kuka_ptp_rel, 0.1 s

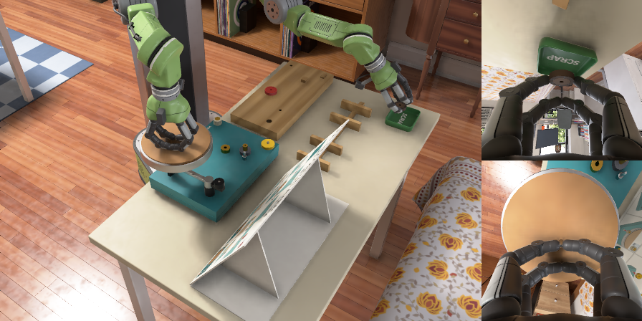R joints 12 60 27 15 134 129 76, 692 -328 189, 0 0 -100, 69 72 0, 2, tips 18 -9 131, 18 9 131, -18 6 129, -18 -6 129. L joints 8 36 14 48 133 77 108, 758 394 73, 48 47 -74, -69 72 1, 34, tips 18 24 146, 18 -25 146, -18 -7 141, -18 7 141. Torso joints 621. Base. Camera 1499 -617 936, -62 37 -69, 52 86 -1

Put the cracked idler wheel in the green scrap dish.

R: GRIP(0.0)
L: PTP_REL {A1 0.19, A2 0.36, A3 -0.41, A4 -0.45, A5 0.23, A6 -0.65, A7 0.27}
L: GRIP(18.7)
